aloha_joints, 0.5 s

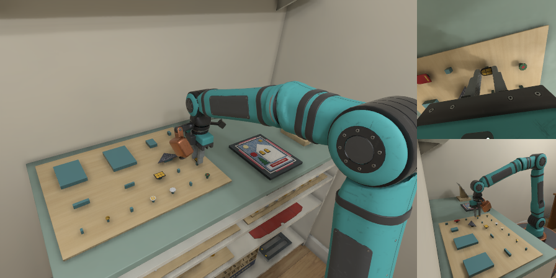R joints 27 9 105 0 67 -95, 647 -298 821, 0 0 -100, -93 38 0, 25. Camera 247 365 1417, 40 -73 -55, -85 -52 8
[0.471, 0.149, 1.825, 0.003, 1.166, -1.653, 0.23]

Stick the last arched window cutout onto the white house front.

[0.611, 0.123, 1.813, 0.003, 1.204, -1.794, 0.20]
